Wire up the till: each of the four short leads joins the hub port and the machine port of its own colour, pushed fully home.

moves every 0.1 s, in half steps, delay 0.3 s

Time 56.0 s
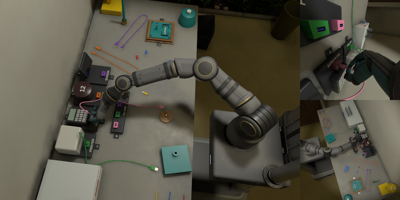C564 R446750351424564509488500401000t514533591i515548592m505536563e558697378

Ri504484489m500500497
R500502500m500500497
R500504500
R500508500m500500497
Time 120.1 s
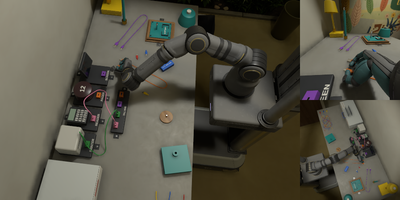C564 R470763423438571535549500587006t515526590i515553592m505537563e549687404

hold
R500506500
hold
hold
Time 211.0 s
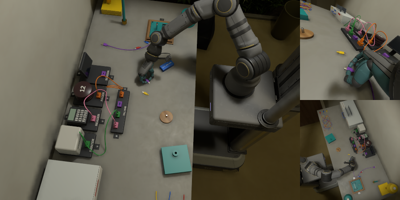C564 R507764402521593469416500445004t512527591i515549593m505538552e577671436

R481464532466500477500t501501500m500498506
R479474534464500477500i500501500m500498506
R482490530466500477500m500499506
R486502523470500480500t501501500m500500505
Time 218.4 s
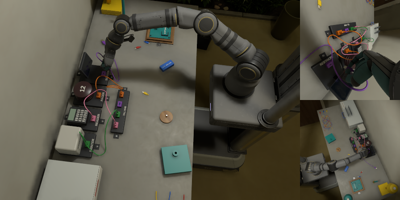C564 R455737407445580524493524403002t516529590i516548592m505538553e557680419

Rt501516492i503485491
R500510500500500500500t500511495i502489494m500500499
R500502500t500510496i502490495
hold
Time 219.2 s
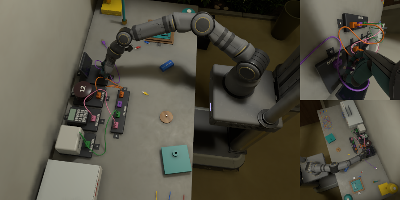C564 R452749407437573524493526404002t514529591i520547592m505538552e557686423

hold
hold
hold
R500506500488504505500
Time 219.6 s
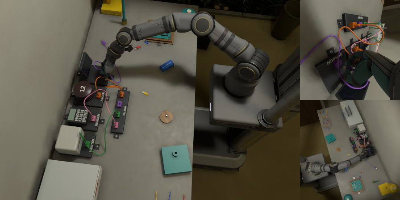C564 R452749407437574524493526404001t514529591i520547592m505538552e557686423

R498514500475510508500
R498520502465516511500
R496520502463518513500
R498514502471514510500
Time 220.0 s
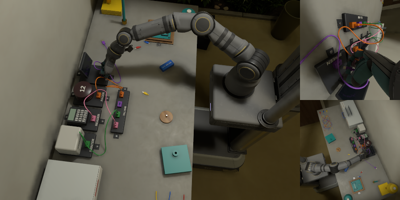C564 R452749407436574523492523403001t514529591i520547592m505538552e557686423

hold
hold
hold
hold
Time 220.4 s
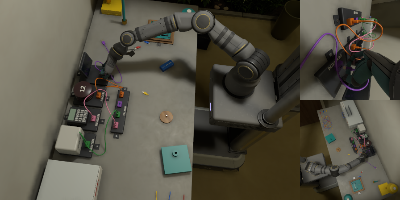C564 R451752407434573515483505402001t514529591i520547592m505538552e559691430

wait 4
R500504500500500498500
R498506500500502496500
R498508500
R498506502
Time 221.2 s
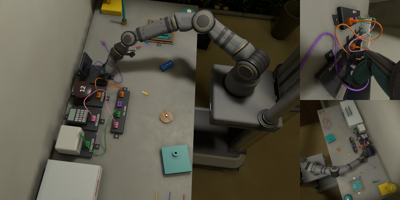C564 R451753407433573514482503402001t514529591i520547592m505538552e560692431

R498504502500500498500
R498502500
R498502500500500502500
R498502500501498508500
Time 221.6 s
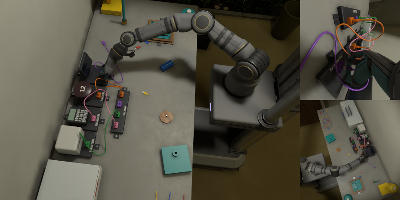C564 R451754407434574515481503402001t514529591i520547592m505538552e559692430

R500502500501498516500
R502502498502496524500t502512494i497489493m500500501
R504502498502496524500t502514493i497488492
R504502498498498522500t503516491i499486490
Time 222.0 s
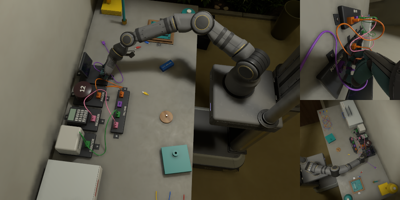C564 R451754407434574515482503402001t514529591i520547592m505538552e559693430

R504502498484498519500t504517490i501484489
R504502502467500519500t504519488i502482487
R504502504454500522500t505520487i504482486
R507502507450500524500t505520488
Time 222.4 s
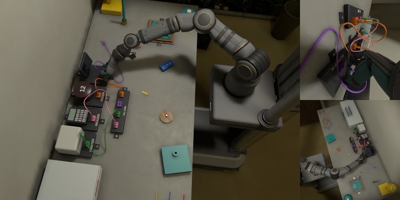C564 R451754407426565514483502401002t513529591i517547592m505538552e562695435

R505500508461500519500i504482487
R504500506
hold
hold
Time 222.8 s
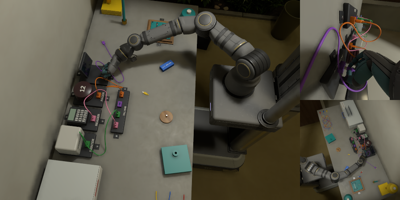C564 R451754407419559502484481403001t511529591i516546592m505538553e567708442

R502500502498500502500
hold
hold
hold
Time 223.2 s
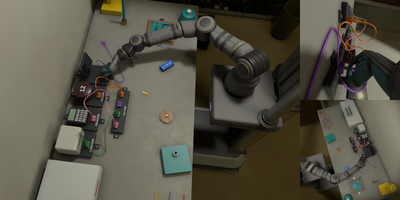C564 R452754408416554497485471405001t511529591i516546592m505538553e569714443

R502494502
R502488500502500498500
R502488500512496495500
R500492498523494490500t506519489i504484489
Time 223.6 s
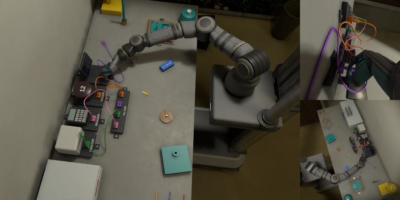C564 R452754408416553496485471406001t511529591i516546592m505538553e569715443

R498498496533490485500t505515492i503487492m500500499
R498500496537490483500t504511495i502491495
R498500496539490483500
R498500496539490483500
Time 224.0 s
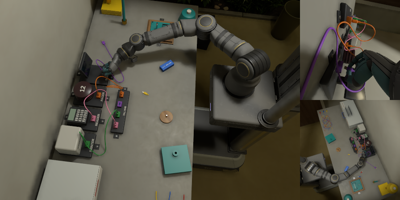C564 R452753408417555498486475404001t512529591i516546592m505538553e568711443

R498500496541488483500m500500501
R498498498539490485500
R500498498529492488500
hold
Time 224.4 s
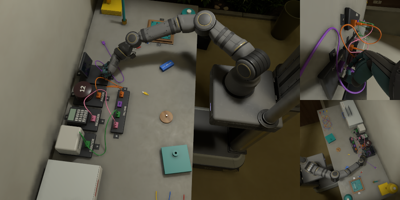C564 R452753407422562505490496401001t513528591i515546592m505538552e564701438

hold
hold
hold
hold
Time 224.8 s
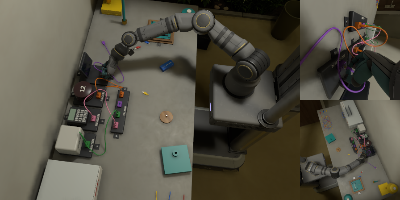C564 R452753407426566512495512401001t513528591i516546592m505538552e560694432

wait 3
R500502500502508522500
R502504498503514540500
R502504498503514540500
R502500500502510528500
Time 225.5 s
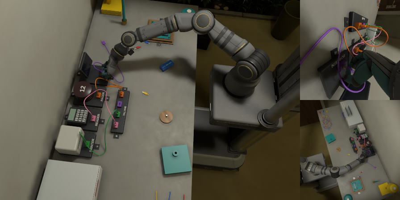C564 R452753407426567513496514401001t513528591i516546592m505538553e560694432

R500500500t503513493i503489493
Rt502511495i502490494
R498500500500500504500
R498500500500500506500
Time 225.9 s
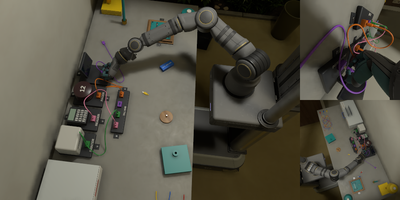C564 R451754407417552519486514402001t513529591i515547592m505538553e564696438

R500502498501498510500
R502502498501498510500
R504502498498500506500
R504500498494500500500
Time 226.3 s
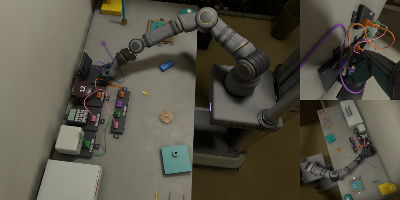C564 R451754407415549520486514402001t513529591i516546592m505538553e565697439

R502500500479502494500
R502500504463502489500t503512494i502489493
R503502508451500490500t504514493i502488492
R505502510447498492500t504516492i503486491
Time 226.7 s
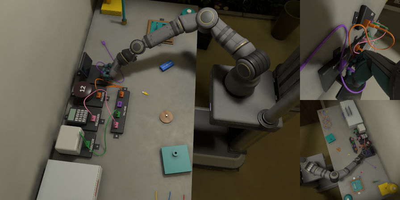C564 R451754407414547519485512402001t512528591i516546592m505538553e566699440

R505502510457498495500t505517490i504485489
Rt505519489i504483488
Rt506521487i505481486
R502502502496500500500
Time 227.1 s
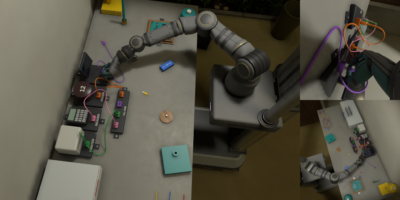C564 R452754407416554509485493401001t512529591i516546592m505538553e567706442

hold
hold
hold
R502494500
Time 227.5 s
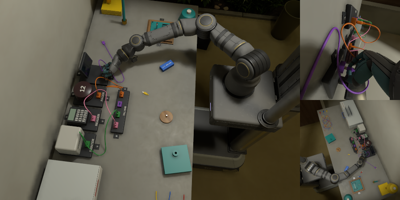C564 R452754408416555502486482403001t511529591i515547593m505538553e568711443

R502490500502500498500
R500488498512498495500
R500492496523498490500
R496496494531496485500t504517490i503484489
R494498495537498483500t504513493i503488492m500500499
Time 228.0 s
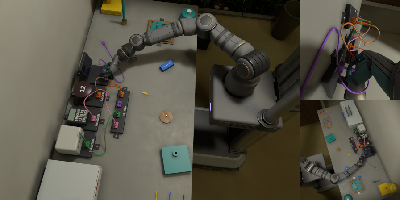C564 R452753408417555502486483403000t512529591i515546593m505538553e568710443

R494498497539498481500t503511495i502490494
R494498497537498483500t503512494i502489493
R496498498527498488500t502511495i502490494
Rm500500501
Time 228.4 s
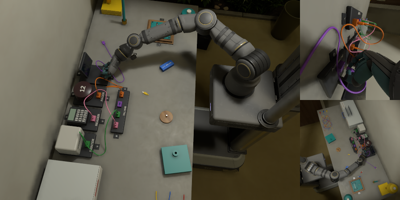C564 R452753407421560510487499401001t513529591i515546593m505538552e565701440

hold
hold
R500498500
hold
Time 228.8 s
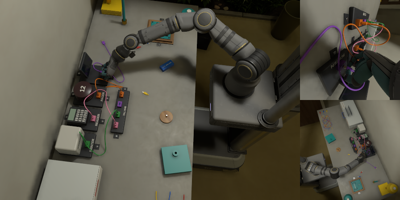C564 R451753407425563518488514402001t513529591i517547593m505538552e561693434

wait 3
R504504502490504523500
R504504502479508542500
R504502504480508544500t503512494i500489493
hold
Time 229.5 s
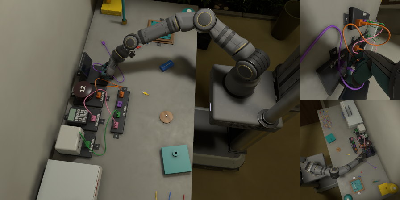C564 R451753407425563518488514402001t513529591i518547593m505538553e561692433

R500498504t504514492i501487491
R498500500t503511494i501490493
R498500500500500506500i502490494
R498500500501500508500
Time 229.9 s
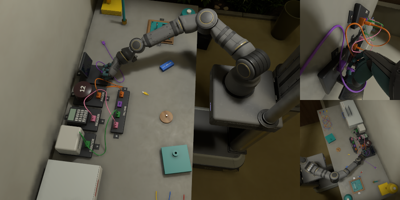C564 R451754407415550516483503401001t512529591i516547593m505538553e567702442

R500500500501498508500
R504500500499498508500
R504500498496498502500
R504500498492498497500
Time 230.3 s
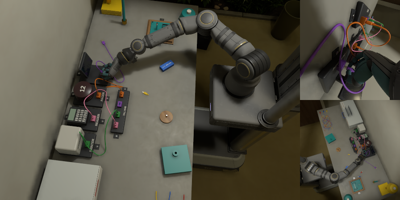C564 R451753407413547516483502401001t512529591i515546592m505538553e568705443

R502500502479498492500
R502500506463496487500
R503500510451496486500
R505500512447494488500
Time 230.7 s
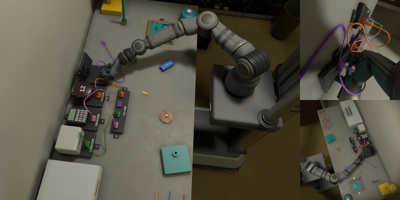C564 R451753407412545514484500401001t513529591i515546592m505538553e569708443

R505500510459494493500t503512494i502489493
R502502506
Rt503514493i502487492
R500502500496500500500t504516491i502485490
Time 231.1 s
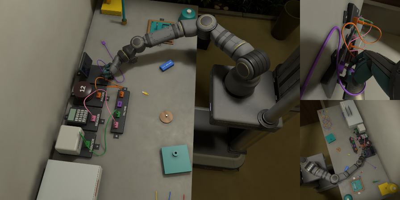C564 R452754407415553502485480403001t513529591i515547592m505538553e569713444

R500502500t504517490i502484489
Rt505519489i503482488
Rt505520487i504481486
hold
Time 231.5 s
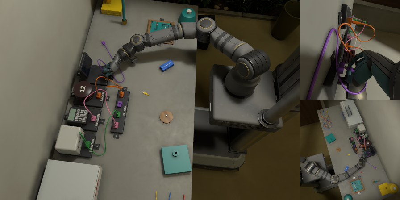C564 R452754408416554495487470406001t512529591i516547593m505538553e570717443

hold
R500490500
R500480498
R500478498t505519489i504483488
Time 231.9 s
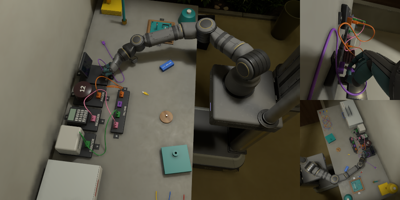C564 R452754408416553495486469406000t512529591i516546592m505538553e570718444

Rt504515492i503487491m500500499
Rt503511495i502490494
hold
hold
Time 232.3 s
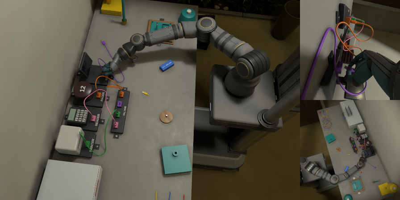C564 R452752408416553495486470406000t513529591i515546592m505538553e570716444

Rm500500501
R500496502
R504480500500502496500
R510460499499504490500
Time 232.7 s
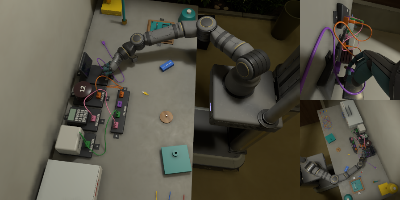C564 R452751408416553495486470406001t513529591i516546592m505538552e570716444

R522446496500510474500
R540440493499516458500
R563446489499520442500t503512494i502489493
R585460489498524432500t503514493i502487492
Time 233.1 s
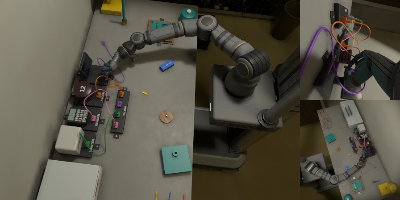C564 R453749408416555496485470406001t513529591i516546593m505538553e570713445

R607478489498524426500t503516491i503486490
R624498490496524422500t503518490i503484489
R634518489491522420500t504519488i504483487
R637534487487520419500t504521487i504481486
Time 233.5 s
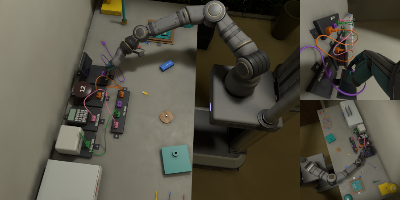C564 R461741406433574502470475408001t513529591i515546592m505538553e573690443

R635552487481518419500
R627566487477516422500
R610578491472516428500
R588582493469514434500
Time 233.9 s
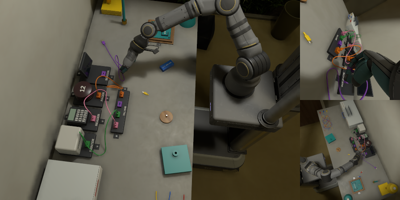C564 R482743404468595505452488413001t513529591i516546592m505538553e578670435

R562582497469514446500
R538574497475512460500t504517490i503485490
R520554500484508475500t503513493i502489493m500500499
R510530499t503511495i502490495
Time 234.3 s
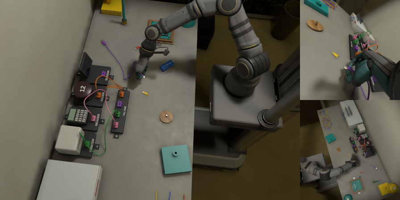C564 R501754402507599492441498419000t513529591i516546592m505538553e578669434

hold
hold
hold
hold
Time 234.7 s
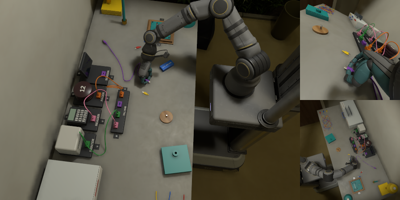C564 R506764402523595481437500422001t513529591i515546592m505538552e574676437

Rt502510495m500500501
R500498502t501505498i501495497
R498496502t500499500i500499500m500500499
Ri500501500m500500499
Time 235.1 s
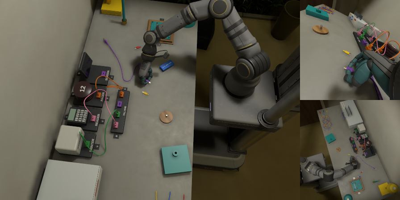C564 R507764402524595480437500422001t513529591i515547593m505538552e574676437

R498494502498500498500t500499500i500502500
R496484504493500491500t500498499i500502499
R493470507487500483500t500497499i499503499
R483460513478500474500t501496500i499506499m500499504
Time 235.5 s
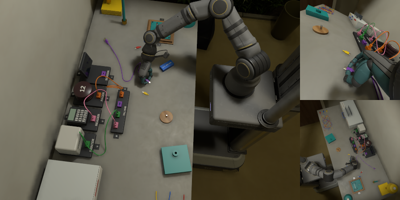C564 R507764402524595480437500422004t513527592i515548594m505538552e574676437

R475458518473500466500t501498500i499504499m500499505
R470466523469500462500t501501500i500502499m500498507
R470478525469500462500m500499506
R476494522471500464500t501502500i500499500m500500505
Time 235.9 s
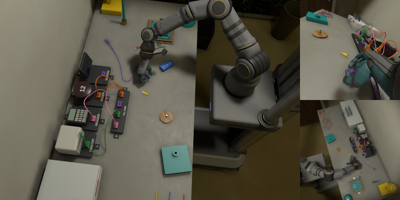C564 R506760403530592475437500423008t513524591i515552593m505538552e572677436

R481504518475500468500m500501504
R489506509482500477500m500500502
Rm500500501
R498502502
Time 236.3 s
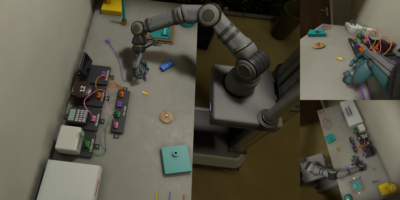C564 R502756406547579461437500423007t514525591i515554592m505536560e565688436

hold
hold
hold
hold
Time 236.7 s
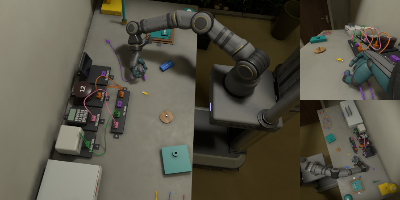C564 R501756407555571455437500423006t515526591i515553592m505536562e561696434

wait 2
R498468504500508500500
R495438510500518500500
R488420527500532500500
R481428540500542500500
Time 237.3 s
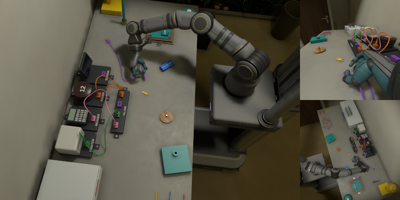C564 R500756407555571455437500423006t515526591i515553592m505536562e561696434

R481478540500542500500
R485530533500536500500
R490564521500526500500
R493570513500516500500
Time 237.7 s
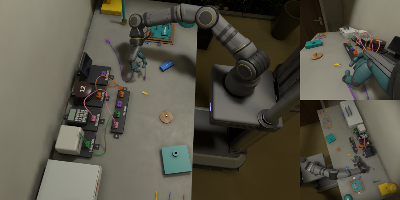C564 R499747409548571449427500432006t515526591i515553592m505536562e565689436

R496552504
R500530502500504500500
R500512500
hold
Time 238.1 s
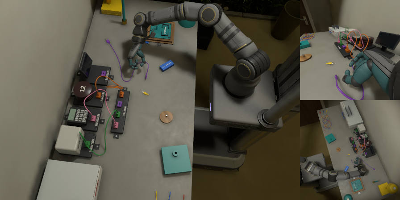C564 R496752413539571441417500444006t515526591i515553592m505536562e568690439

hold
hold
hold
hold
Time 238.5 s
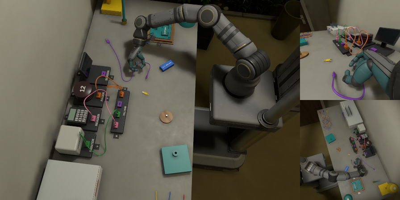C564 R496756414538571441416500446006t515526591i515553592m505536562e567692440

hold
hold
hold
hold
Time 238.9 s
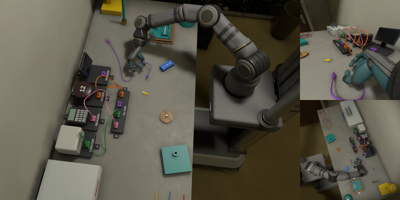C564 R496756414538571441416500446006t515526591i515553592m505536562e567692440

hold
hold
hold
hold
